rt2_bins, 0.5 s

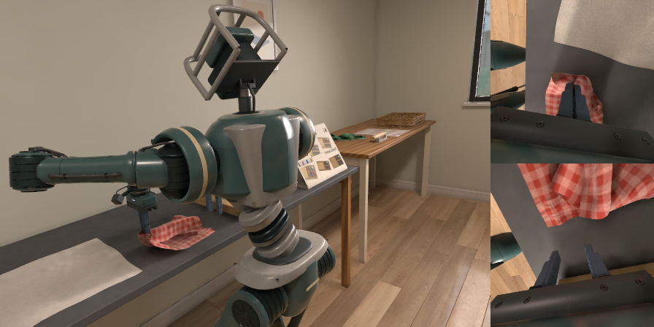R 339 -108 863, 0 0 -100, 100 0 0, 44. L 336 186 903, 1 0 -100, 100 0 1, 2. Base. Camera -569 630 1336, 68 -69 -25, -73 -68 -8

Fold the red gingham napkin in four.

0 124 143 119 128 128 128 158 128 128 128 128 128 128 255 128 128 128
